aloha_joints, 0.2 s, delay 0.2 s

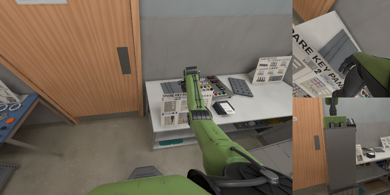R joints 44 19 65 -92 -21, 612 -380 259, -36 -35 -86, 92 0 -39, 55, tips 15 12 125, 24 81 126, 6 81 126, -10 41 65. Torso joints 929. Base. Camera 127 -8 821, 64 -7 -76, -10 -99 0
[0.774, 0.325, 1.128, -1.600, -0.372, 0.57, 0.015, 0.012, 0.125, 0.024, 0.081, 0.126, 0.006, 0.081, 0.126, -0.010, 0.041, 0.065, 0.929, 0.000, 0.000, 0.000]

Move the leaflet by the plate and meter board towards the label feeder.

[0.852, 0.328, 1.139, -1.646, -0.382, 0.81, 0.015, -0.003, 0.125, 0.024, 0.097, 0.126, 0.006, 0.097, 0.126, -0.010, 0.041, 0.065, 0.929, 0.000, 0.000, 0.000]
